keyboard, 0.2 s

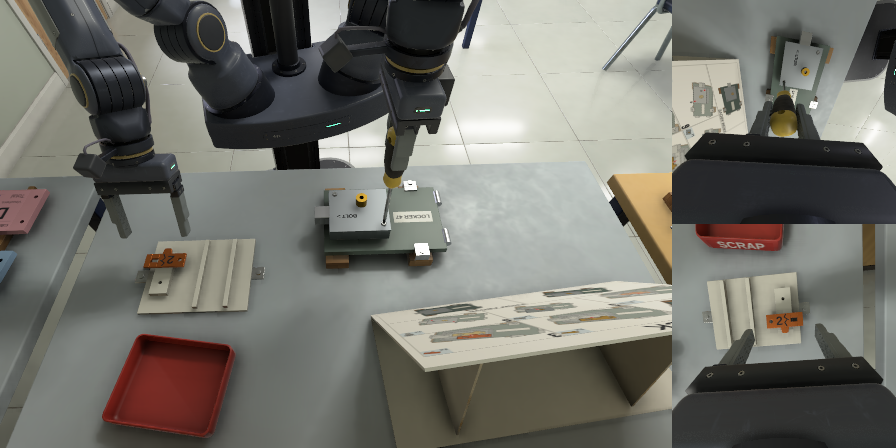R -306 500 350, 1 91 -41, -100 0 -2, 88. L 75 350 369, -3 100 -1, -10 0 100, 33. Base. Camera 582, -1 82 58, 100 2 0

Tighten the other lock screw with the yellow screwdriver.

L> s1 e25 x10
